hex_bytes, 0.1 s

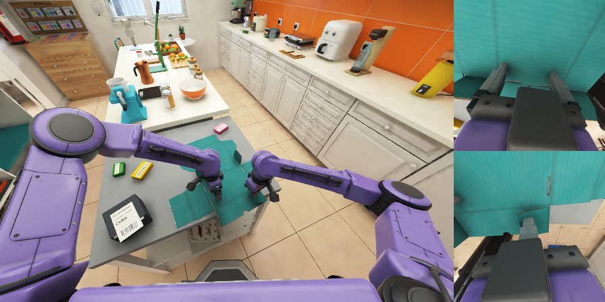R 117 604 290, -4 100 -2, 83 5 55, 0. L -61 623 316, 0 100 0, 47 0 -88, 88. Base. Head -2 49. Camera 1497, 0 75 66, 100 0 0

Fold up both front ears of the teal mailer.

79779E7D57F47EA600FFF8008008008008008000FB800800800800800
